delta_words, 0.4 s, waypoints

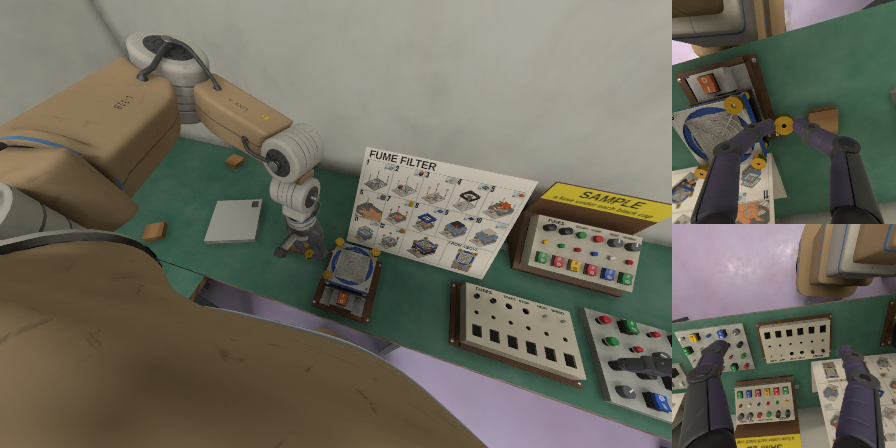R 441 333 -19, 0 100 0, -88 0 47, 126, tips 0 -74 146, 0 74 147. L -71 522 273, 0 100 0, -87 0 49, 18, tips 0 18 145, 0 -17 146. Base. Head 28 55. Camera 645, 0 82 57, 100 0 0

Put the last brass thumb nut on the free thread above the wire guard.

R right 1 tipaway 0i500500500 L right 99 up 18 near 56 ccw 36 close 15t500486495i500521491 B500500500
